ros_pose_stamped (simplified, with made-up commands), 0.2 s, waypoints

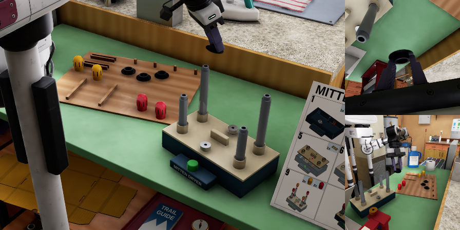R 670 -247 244, 29 -29 -91, 69 73 -1, 28. Base. Camera -363 -627 768, 75 36 -56, 45 -90 2
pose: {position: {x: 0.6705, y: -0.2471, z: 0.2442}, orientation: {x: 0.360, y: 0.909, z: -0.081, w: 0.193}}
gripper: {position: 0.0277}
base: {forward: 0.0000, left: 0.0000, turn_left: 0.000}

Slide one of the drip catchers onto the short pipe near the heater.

pose: {position: {x: 0.6294, y: -0.2782, z: 0.2523}, orientation: {x: 0.429, y: 0.875, z: -0.114, w: 0.193}}
gripper: {position: 0.0003}
base: {forward: -0.0001, left: 0.0000, turn_left: 0.000}
